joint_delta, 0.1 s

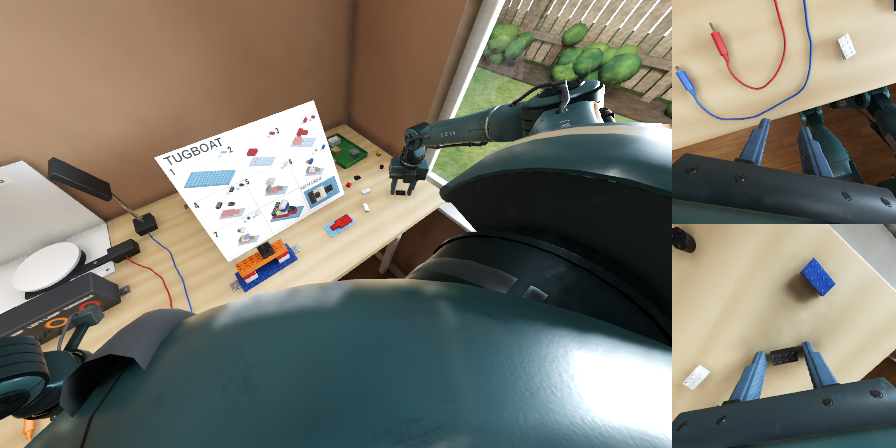R joints 73 74 -108 71 -83 56 38, 391 -560 792, 0 0 -100, -67 -74 0, 47. L joints 94 58 -125 133 70 -66 -133, 298 218 870, -1 -1 -100, -52 -85 1, 38. Torso joints 430. Base. Head -37 54. Camera 87 -44 1349, 47 -36 -80, -61 -79 0

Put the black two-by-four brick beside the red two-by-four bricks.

R500498499498499502502501 L500499501499501500500500 B500500500
